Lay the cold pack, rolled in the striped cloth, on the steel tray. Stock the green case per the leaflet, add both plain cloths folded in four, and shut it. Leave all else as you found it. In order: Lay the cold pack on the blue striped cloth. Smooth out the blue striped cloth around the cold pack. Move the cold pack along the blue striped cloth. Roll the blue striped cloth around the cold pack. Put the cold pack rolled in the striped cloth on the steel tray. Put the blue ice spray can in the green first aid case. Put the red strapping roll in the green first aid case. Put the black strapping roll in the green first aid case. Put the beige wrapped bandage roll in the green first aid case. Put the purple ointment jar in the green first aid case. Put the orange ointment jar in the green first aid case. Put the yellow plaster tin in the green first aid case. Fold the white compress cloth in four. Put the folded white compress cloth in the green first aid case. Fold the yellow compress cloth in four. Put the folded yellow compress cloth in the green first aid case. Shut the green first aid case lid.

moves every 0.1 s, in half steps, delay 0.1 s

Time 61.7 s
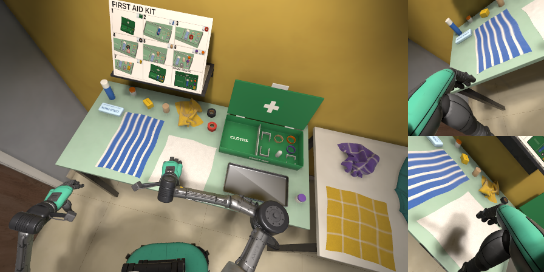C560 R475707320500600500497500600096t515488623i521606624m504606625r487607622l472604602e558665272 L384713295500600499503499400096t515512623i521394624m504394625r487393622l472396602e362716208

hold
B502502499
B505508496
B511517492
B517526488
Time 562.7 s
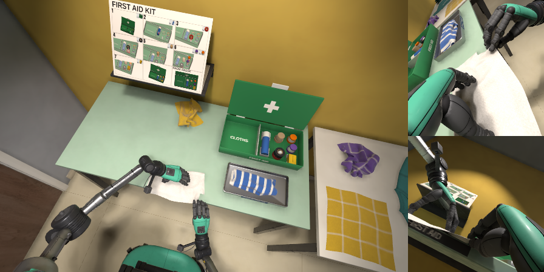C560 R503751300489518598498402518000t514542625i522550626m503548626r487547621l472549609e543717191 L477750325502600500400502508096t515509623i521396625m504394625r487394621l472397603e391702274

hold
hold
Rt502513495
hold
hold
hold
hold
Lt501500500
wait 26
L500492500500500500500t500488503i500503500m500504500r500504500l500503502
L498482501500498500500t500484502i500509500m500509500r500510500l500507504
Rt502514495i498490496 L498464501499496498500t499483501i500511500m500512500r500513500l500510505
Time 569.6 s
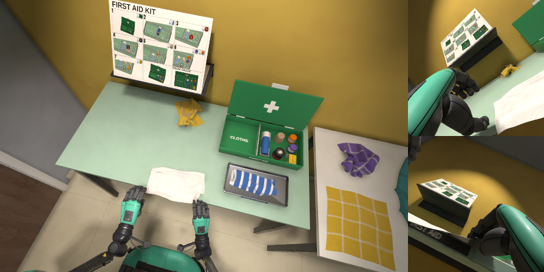C560 R503751300489518598498402518000t514543625i522550626m504548626r487547621l472549609e543717191 L443735303514562578489579439049t515485624i521421625m504421625r487420621l473418609e358718210

L491534497529512493500
L492534501529518493500
L492536502527520491500
L492536502525522492500
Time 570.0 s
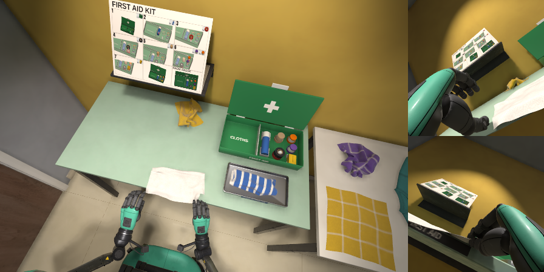C560 R503751300489518598498402518000t514543625i522550626m504548626r487547621l472549609e543717191 L442741302523544587489590457049t515485624i521421625m504421625r487420621l473418609e355716214

L495534504525524492500
L496530506523524493500
L498524513518524492500
L505518534513522494500
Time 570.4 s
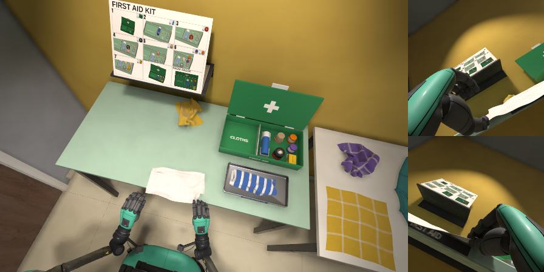C560 R503751300489518598498402518000t514543625i522550626m504548626r487547621l472549609e543717191 L441747303540526588489596476049t515485624i521421625m504421625r487420621l473418609e354715223

L511512553507520496500
L510508549504516499500
L505504534502510499500
Rt502514495 L503500516
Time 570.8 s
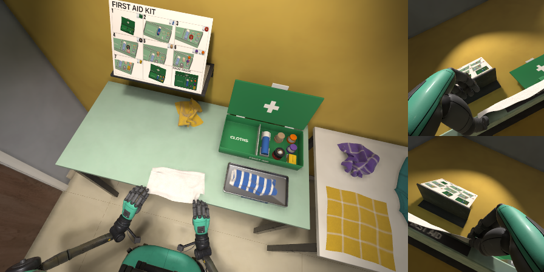C560 R503751300489518598498402518000t514543625i522550626m504548626r487547621l472549609e543717191 L443750312554518582490598485049t515485624i521421625m504421625r487420621l473418609e358716234

Rt502512495 L502498506500502500500
hold
hold
L500502500t500497500i500503500m500503500r500503500l500502500
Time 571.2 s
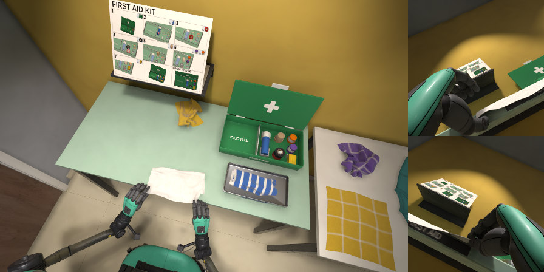C560 R503751300489518598498402518000t514542624i522550625m504548626r487547621l472549609e543717191 L443750314555518582490598485049t515485624i521421625m504421625r487420621l473418609e358716235

Lt500495500i500505500m500505500r500505500l500505500
L500502500i500505500m500505500r500505500
L501502502t500496500i500505500m500505500r500505500l500504500
Lt500496500i500505500m500505500r500505500l500505500
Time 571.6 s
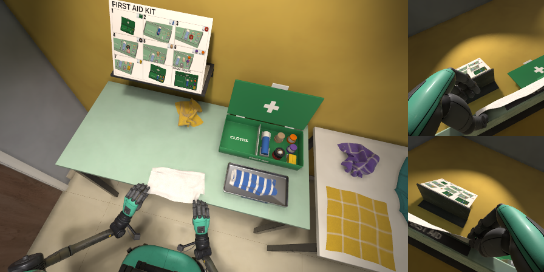C560 R503751300489518598498402518000t514542624i522550625m504548626r487547621l472549609e543717191 L443751314555518582490598485039t515481624i521427625m504427625r487426621l473423609e359716235

L503502501t500496500i500505500m500505500r500505500
Lt500496500i500505500m500505500r500505500l500505500
L500500500t500496500i500505500m500505500r500505500l500505500
Lt500496500i500505500m500505500r500505500l500505500
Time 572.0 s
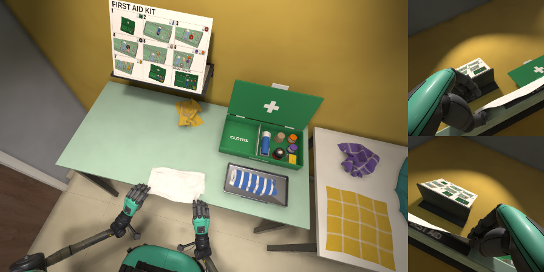C560 R503751300489518598498402518000t514542624i522550625m504548626r487547621l472549609e543717191 L444751314555518582490598485028t515476624i521433625m504433625r487432621l473429609e359716235

Lt500496500i500505500m500505500r500505500l500505500
Lt500496500i500505500m500505500r500505500l500505500
Lt500495500i500505500m500505500r500505500l500505500
Lt500495500i500505500m500505500r500505500l500505500
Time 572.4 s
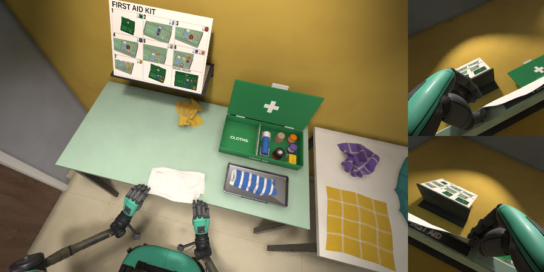C560 R503751300489518598498402518000t514542624i522550625m504548626r487547621l472549609e543717191 L444751314555518582490598485017t515471624i521439625m504439625r487438621l472436609e359716235

Lt500495500i500505500m500505500r500505500l500505500
Lt499495500i500505500m500505500r500505500l500505500
Lt499495500i500506500m500505500r500505500l500505500
Lt500495500i500506500m500505500r500505500l500505500
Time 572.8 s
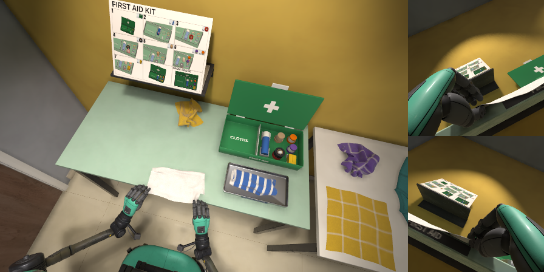C560 R503751300489518598498402518000t514542624i522550625m504548626r487547621l472549609e543717191 L444751314555518582490598485005t515465625i521445626m504445626r487444622l472442609e359716235

Lt500495500i500506500m500505500r500505500l500505500
Lt500495500i500506499m500506500r500505500l500506500
Lt500495500m500505500r500505500l500506500
Lt500493499r500504500
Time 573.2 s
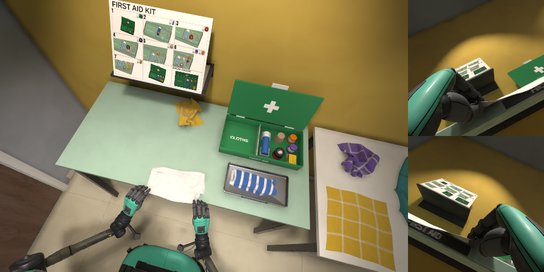C560 R503751300489518598498402518000t514542624i522550625m504548626r487547621l472549609e543717191 L444751314555518582490598485000t515462625i521449626m504451626r487450622l472448610e359716235

Lt500494499
Lt501487496i499507498m500504498
Lt502484494i499510496m500505497
hold
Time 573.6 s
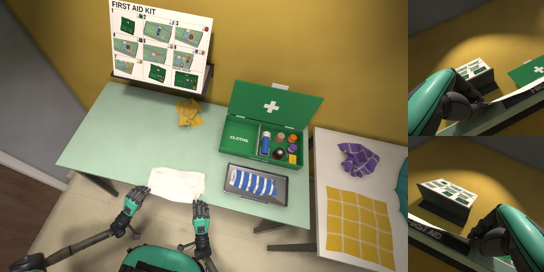C560 R503751300489518598498402518000t514542624i522550625m504548626r487547621l472549609e543717191 L444751314555518582490598485000t514462626i522450625m504452626r487453622l472451609e359716235

Lt502483494
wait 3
L503500501
hold
Lt503482494i498507497m501505498
Lt503480494i498508497
Lt503479492i498509496m501505497
R500498500 L501496502t504475490i498511495m501506496
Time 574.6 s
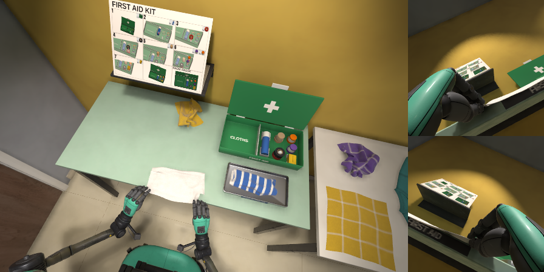C560 R503751300489518598498402518000t514542624i522550625m504548626r487547621l472549609e543717191 L444751314555518582490598485000t513461625i522452625m504452626r487453622l472451609e359716235

R500494500 L499492503t504473489i498514494m501507496
R500484500 L499484503t504472488m501508496
R499474498 L498474501499498498500t505471487i499517492
R502470499498500501500 L498470501496498499500t506478492i503514495m502506497
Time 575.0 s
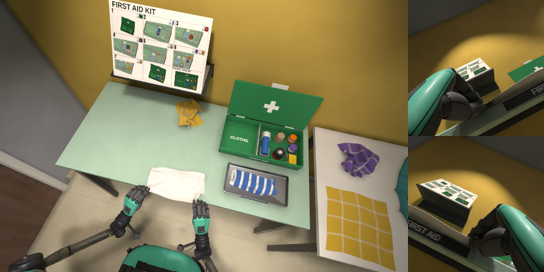C560 R503749300489518598498402518000t514542624i522550625m504548626r487547621l472549609e544716190 L444749314555518582490598485000t511460625i517449625m503452626r487453622l472451609e357715235

R501468502494500502500 L501468502494500502500t505485495i503510496m502505498
R502466506492500501500 L502466506494500502500
R501466508494500500500 L501466510494500502500
R504468511494500502500 L502468512494500500500
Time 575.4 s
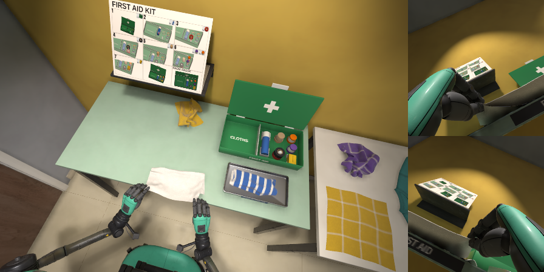C560 R503742301489522597499402522000t514542624i522550625m504548626r487547621l472549609e548713188 L444742315554522581489598481000t514460625i522451625m504452626r487453622l472451609e353712235

R502468514494500502500 L502468514492500501500
R504472513494500502500 L504472513494500502500
R504480511496500501500 L503480510496500501500
R502490506 L502490506
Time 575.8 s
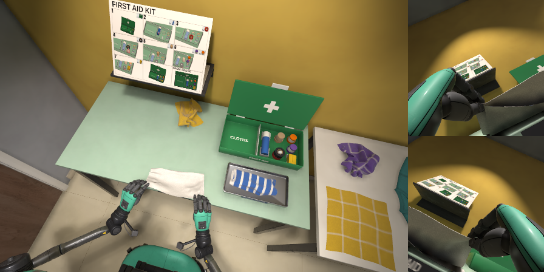C560 R504736304489526596500403526000t514542624i522550625m504548626r487547621l472549609e550712187 L445736318554526580488596477000t514460625i522451625m504452627r487453622l472451609e351711235

R501496502
L501498502
hold
hold
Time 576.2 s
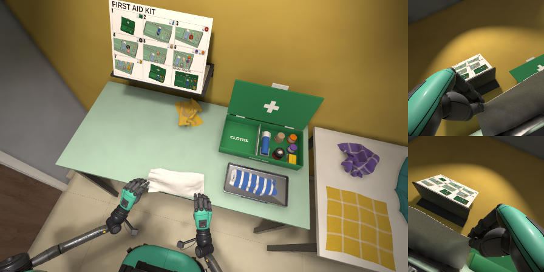C560 R504735304489526596500404526000t514542624i522550625m504548626r487547621l472549609e550712187 L445735319554526580488596476000t514460625i522451625m504452627r487453622l472451609e351711235

R501494504498500501500 L501494502498500501500
R501486508496500501500 L501486508496500501500
R503472516492502502500 L502472514492500502500
R507462521490502501500 L504462520490498503500
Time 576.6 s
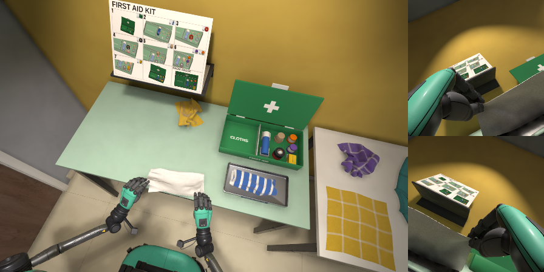C560 R504732306489529595501404529000t514542624i522550625m504548626r487547621l472549609e550711187 L445732320554529579488595473000t514460625i522451625m504452627r487453622l472451609e350710235

R505458522488502502500 L506458523490498503500e494498496
R505456522488502502500 L506458523489498504500
R505456522489502504500 L505456522489498504500
R505454522490502503500e492506496 L504454520489498504500
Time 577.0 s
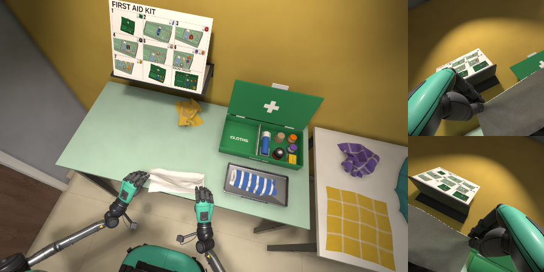C560 R506724311490537592503407538000t514542624i522550625m504548626r487547621l472549609e551711186 L446724325552537577485593465000t514460625i522451625m504452627r487453622l472451609e349709235

R505456522490502501500 L505456522490498503500
R505456522488502502500 L505456522490498503500
R505454522489500504500 L505454522490498501500
R505454522490500503500 L504454520488498502500
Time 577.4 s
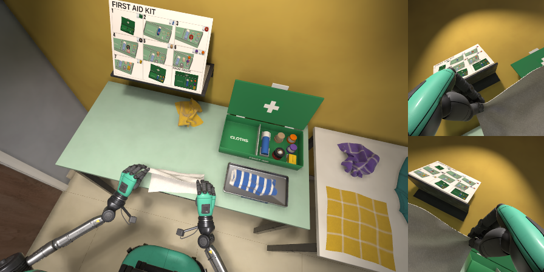C560 R506715316490544589506411545000t514542624i522550626m504548626r487547621l472549609e550712187 L447715330550544575484589458000t514460625i522451625m504452627r487453622l472451609e350710235

R505454522490500501500 L505454522489500504500
R505454522488500502500 L506454523490500503500
R506456523488500502500t502514495 L506456523490500503500
R506456523489500504500t502513496 L506454523488500502500
